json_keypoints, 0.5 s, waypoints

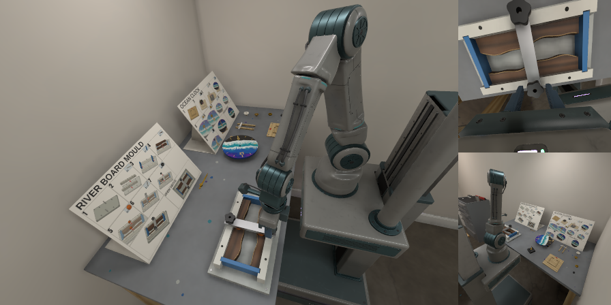R 269 270 94, 0 0 -100, -13 -99 0, 45. Base. Camera 249 604 704, 27 -70 -66, -96 -28 -9
{"arm": {"points": [268.7, 270.4, 214.4, 273.1, 302.7, 94.4, 264.5, 238.0, 94.5]}, "base": [0.0, 0.0, 0.000]}

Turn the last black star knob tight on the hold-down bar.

{"arm": {"points": [267.8, 270.8, 214.3, 247.7, 296.1, 94.2, 288.2, 244.9, 94.4]}}
